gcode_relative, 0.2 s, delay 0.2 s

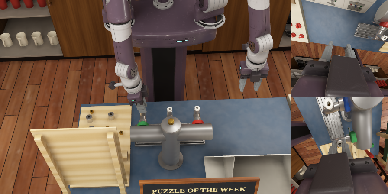R 385 -98 251, 1 20 -98, 100 -7 -1, 19. L 353 315 317, -1 0 -100, -1 -100 0, 44. Base. Camera 1235 -33 1326, -64 -4 -76, 0 100 -5

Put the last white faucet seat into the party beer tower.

T1 G91 G1 X-0.5 Y-0.1 Z-5.0 A0.0 B0.0 C0.0 S0.3
T2 G91 G1 X-0.1 Y-0.3 Z0.2
